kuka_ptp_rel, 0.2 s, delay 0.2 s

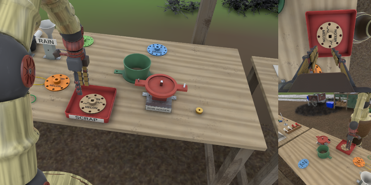R joints -3 29 33 80 -1 39 100, 645 27 83, -1 -1 -100, -99 11 1, 51. Torso joints 287. Camera -123 -202 829, 71 -3 -71, 2 -100 5

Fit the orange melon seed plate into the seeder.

PTP_REL {A1 -2.85, A2 4.08, A3 -2.23, A4 -4.88, A5 0.10, A6 3.02, A7 2.75}
